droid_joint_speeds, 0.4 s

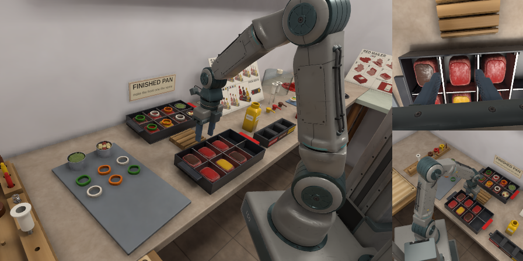R joints 37 16 -23 121 9 45 -13, 275 -344 104, 0 0 -100, -80 -60 0, 57. Torso joints 504. Base. Camera 473 368 578, -19 -83 -53, -98 15 12

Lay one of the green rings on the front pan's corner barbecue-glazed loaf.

[-0.38, 0.17, 0.15, -0.27, 0.01, 0.08, 0.47, 0.48, 0.000, 0.000, 0.000, 0.000]
